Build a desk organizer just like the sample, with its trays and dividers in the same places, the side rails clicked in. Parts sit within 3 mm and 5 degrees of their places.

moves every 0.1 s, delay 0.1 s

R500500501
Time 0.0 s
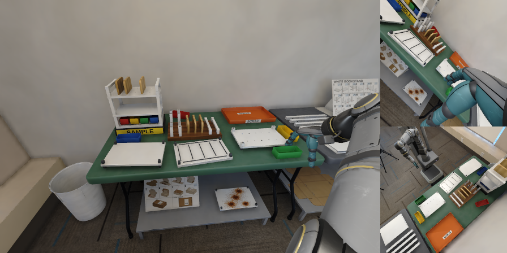C531 R584579344500600500488500599080t513490603i518589604m503590605e537552264

R500498501
R500492501e500492500
R500483501e500483500
R500474500e500475500
R500466500e501471501
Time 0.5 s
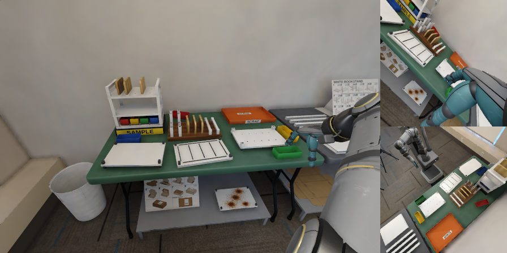C531 R584578344500600500488500599080t513490603i518589604m503590605e537551264

R500464500e501470501
R500466501e501470501
R501469501e501470501
R501470501e500470500
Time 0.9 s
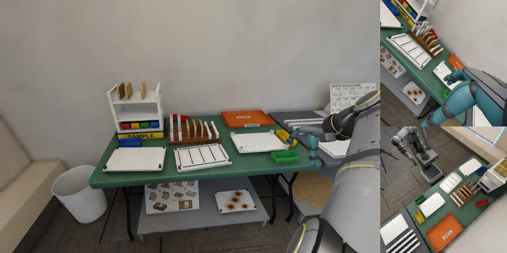C531 R583578339500600500488500599080t513490603i518589604m503590605e537553260

R501470501e500470500
R500470501e500470500
R500470501e500470500
R500474500e499470499
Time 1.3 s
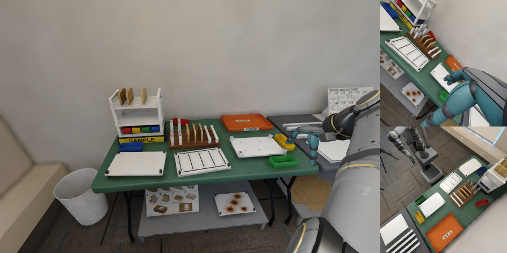C531 R584577344500600500488500599080t513490603i518589604m503590605e538552265

R500481500e498474498
hold
hold
hold
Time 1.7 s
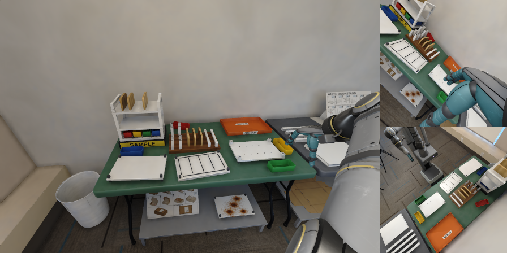C531 R583575342500600500489500599080t513490603i518589604m503590605e535549263

hold
hold
B502500500
B510502500
B521504499
